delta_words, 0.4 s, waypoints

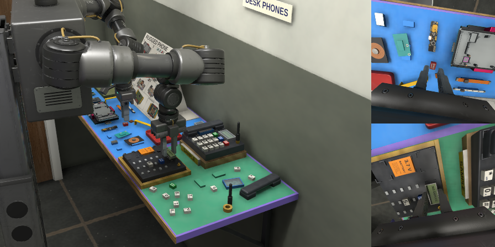R -60 822 1406, 0 100 1, 88 0 47, 25. L -246 840 1717, 0 100 0, -37 0 93, 23. Base. Camera 881, 0 45 89, 100 0 0

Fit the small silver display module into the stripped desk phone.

R down 3 tipnear 1 close 25 L near 1 tipaway 0 B500500500
